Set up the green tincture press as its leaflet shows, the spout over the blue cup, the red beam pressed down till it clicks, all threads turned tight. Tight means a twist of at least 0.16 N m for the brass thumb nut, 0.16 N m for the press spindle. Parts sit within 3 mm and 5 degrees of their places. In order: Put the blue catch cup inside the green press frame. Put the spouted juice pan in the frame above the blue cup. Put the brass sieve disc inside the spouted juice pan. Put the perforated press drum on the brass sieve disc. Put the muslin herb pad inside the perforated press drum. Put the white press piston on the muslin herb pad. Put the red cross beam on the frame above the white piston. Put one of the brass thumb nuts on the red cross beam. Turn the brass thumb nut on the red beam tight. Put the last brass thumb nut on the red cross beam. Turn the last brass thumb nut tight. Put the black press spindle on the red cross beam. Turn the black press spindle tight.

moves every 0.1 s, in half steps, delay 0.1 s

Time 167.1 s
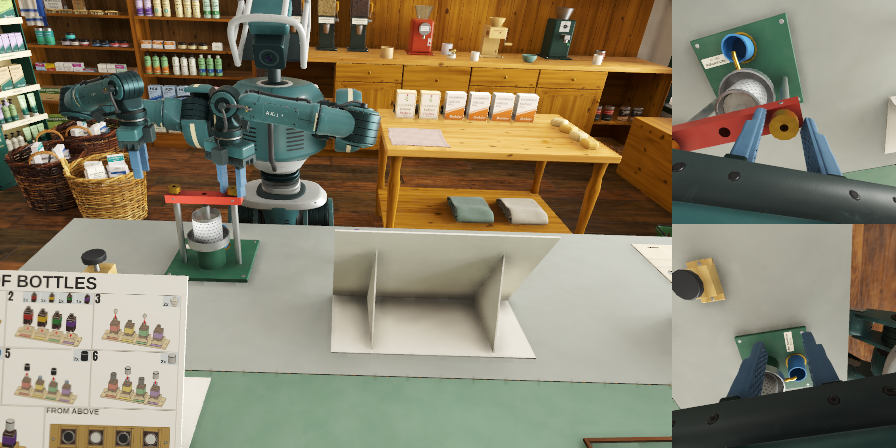C528 R379614526500600500494500600040e324582571 L441616505499600501597501474040e514573512

L500500500500390500500
L500500500502390499500e500482504
L500500500502390499500
L500500500500390500500
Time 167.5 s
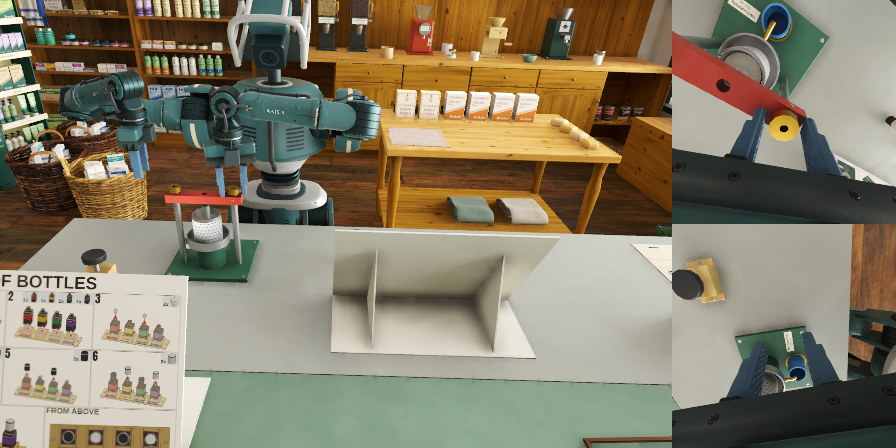C528 R379613526500600500494500600040e324581571 L441616505500600501585500552040e515569513

L500502500500390500500e502478508
L502500499500402500460
L500498500500458500500
L500500500500522500500
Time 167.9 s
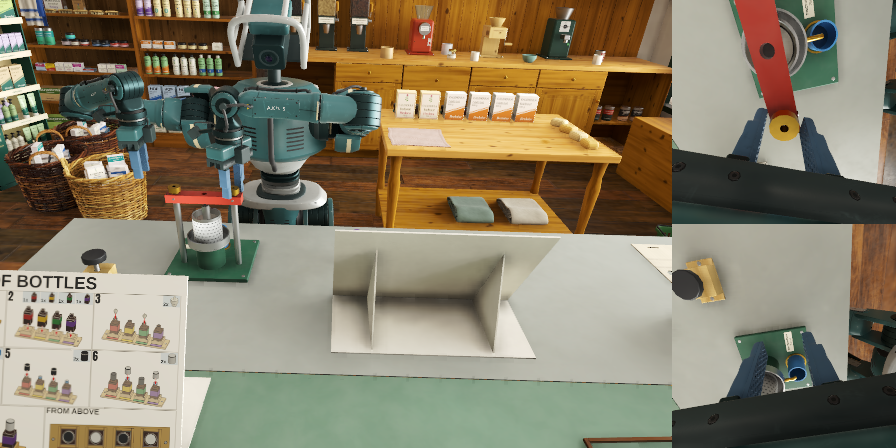C528 R379614526500600500494500600040e324582571 L441616505499600501540500592030e515566514

L500500500500570500500
L500500500500594500500e497516495
L500500500500604500500
L500500500500604500500
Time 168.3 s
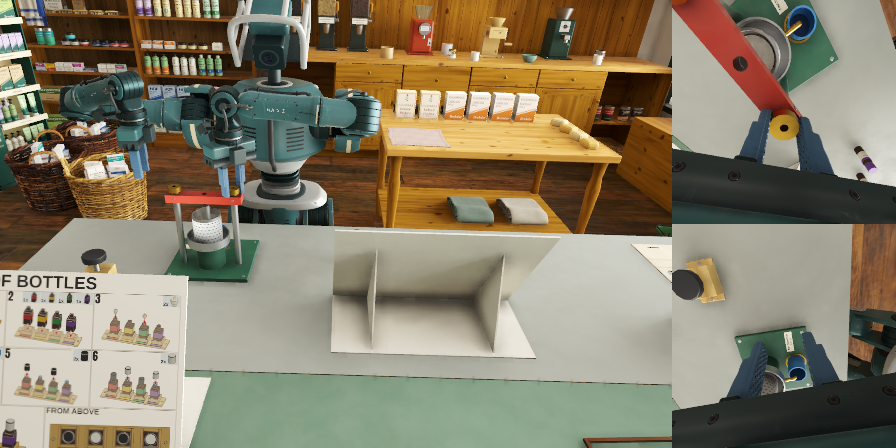C528 R379614526500600500494500600040e324582571 L441616505500600501586500552029e515569513

L500500500500604500500e497514495
L500500500500606500500
L500500500500606500500
L500500500500604500500e498516496
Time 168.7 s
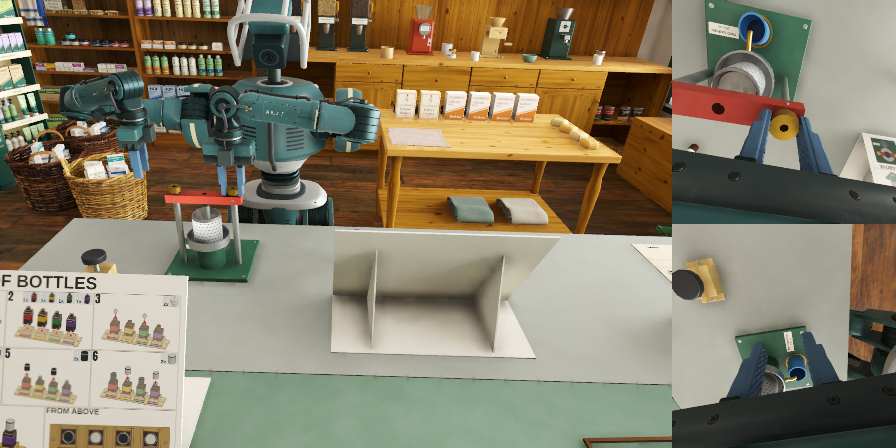C528 R379613526500600500494500600040e324581571 L441617505500600501597500477029e514573512

L500500500500604500500
L500500500500598500500
L500500500500564500500
Le503496501
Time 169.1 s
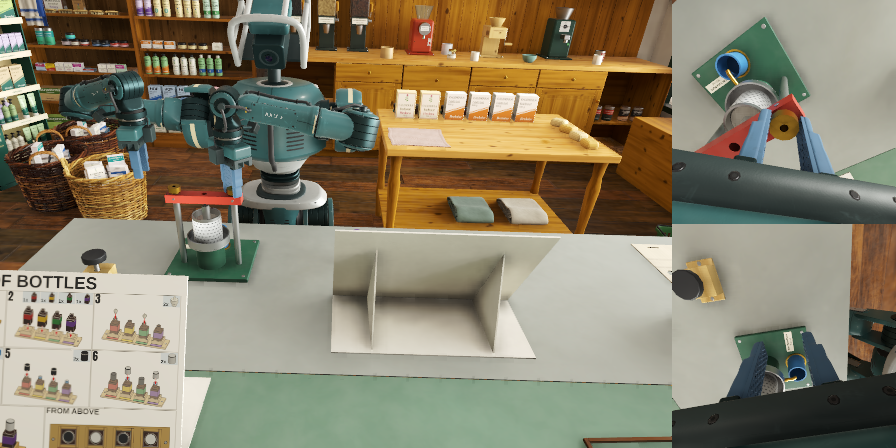C528 R379613526500600500494500600040e324582571 L441617505500600501564501423029e514576511

hold
hold
R500500500 L503500501500518500500
L503500501500532500500
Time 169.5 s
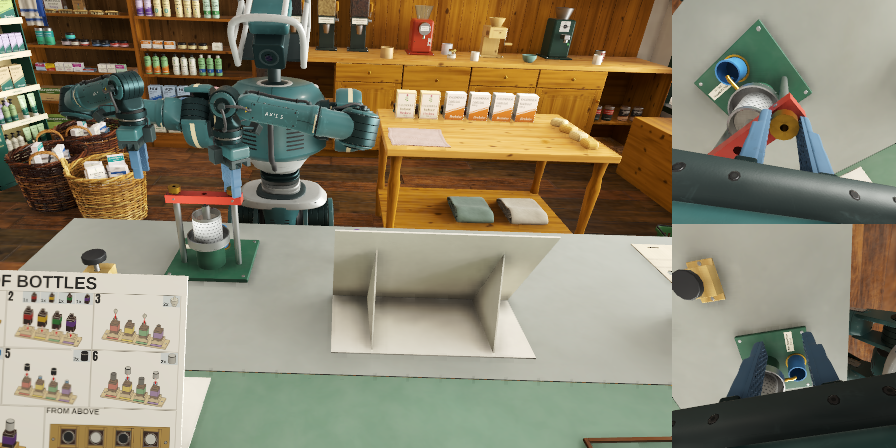C528 R379614526500600500493500600040e324581571 L441617505500600501560501420029e514575511

L500500500500526500500
hold
hold
hold
L500500500500502500511
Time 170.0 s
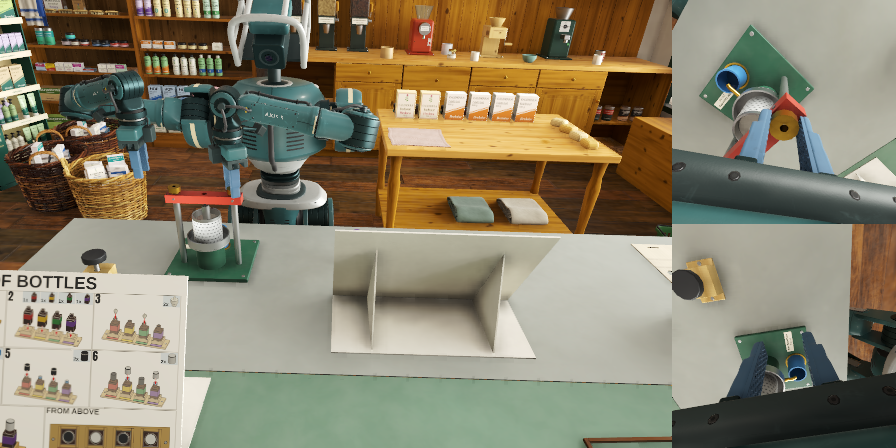C528 R379613526500600500494500600040e324581571 L441617505500600501551501414029e514576511

L500502500
hold
hold
hold
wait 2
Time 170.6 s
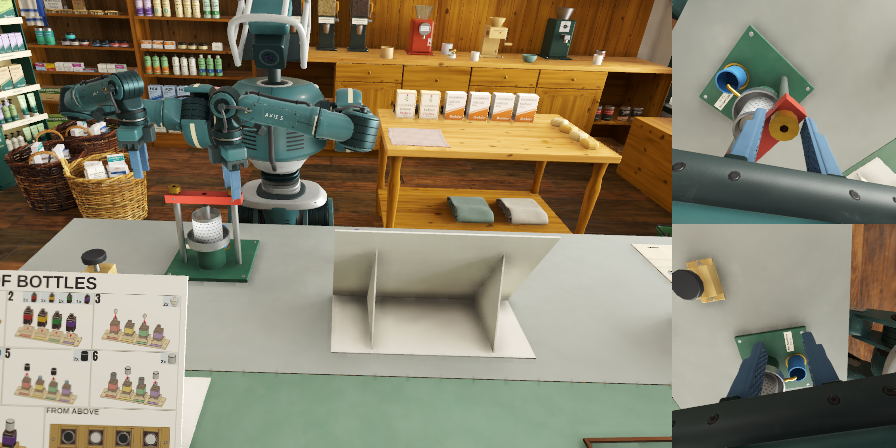C528 R379613526500600500494500600040e324581571 L441617505500600501550501413040e514576511

R494508488500490500538 L500484500
R487520471500480500500 L503464501
R477536446500464500500 L514450502500496500500
R470550428500450500500 L533448503500492500500e529456512
